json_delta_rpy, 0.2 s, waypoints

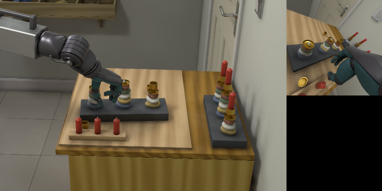R 698 -159 928, 0 0 -100, 87 49 0, 29, tips 15 26 122, 24 69 123, 6 70 123, -8 31 78, -18 32 70. Base. Camera 639 -1483 1667, 12 87 -48, 99 -12 3

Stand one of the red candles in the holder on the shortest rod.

{"arm": {"position": {"x": -30.9, "y": -33.0, "z": -21.9}, "rotation": {"roll": 0.1, "pitch": 0.3, "yaw": 6.0}, "thumb": {"thumb_x": -0.2, "thumb_y": -0.6, "thumb_z": 0.2}, "index": {"index_x": 0.0, "index_y": -0.1, "index_z": 0.4}, "middle": {"middle_x": 0.0, "middle_y": -0.2, "middle_z": -0.3}, "ring": {"ring_x": 0.0, "ring_y": 0.7, "ring_z": -0.6}, "little": {"little_x": 0.2, "little_y": 0.2, "little_z": 0.4}}, "base": {"forward": -0.1, "left": 0.0, "turn_left": 0.0}}
